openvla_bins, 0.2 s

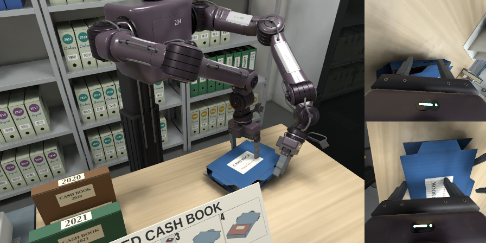R 237 110 1004, 15 90 42, 64 24 -73, 96. L 331 171 905, -38 92 12, -51 -10 -85, 66. Base. Camera 693, -3 -84 -54

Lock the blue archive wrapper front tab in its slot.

129 129 127 129 127 129 222 127 127 129 128 125 125 153 128 128 128
